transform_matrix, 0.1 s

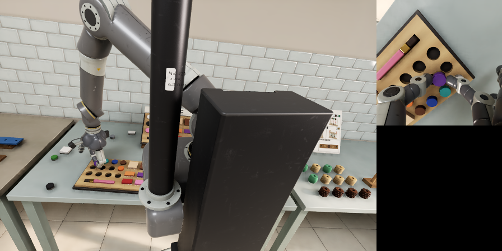R 430 383 61, 5 3 -100, 86 52 6, 24, tips 0 -25 176, 30 111 167, 0 23 178, -30 113 166. Base. Camera -347 206 689, 84 -27 -48, -24 -96 11
matrix: -0.516 0.855 0.047 0.430 0.856 0.515 0.034 0.383 0.004 0.058 -0.998 0.061; gripper: 0.024; thumb: 0.000 -0.025 0.176; index: 0.030 0.111 0.167; middle: 0.000 0.023 0.178; ring: -0.030 0.113 0.166
base: 0.000 0.000 0.000

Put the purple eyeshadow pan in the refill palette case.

matrix: -0.515 0.856 0.042 0.420 0.857 0.514 0.026 0.339 0.001 0.049 -0.999 0.061; gripper: 0.010; thumb: 0.000 -0.022 0.175; index: 0.030 0.110 0.168; middle: 0.000 0.018 0.177; ring: -0.030 0.111 0.168
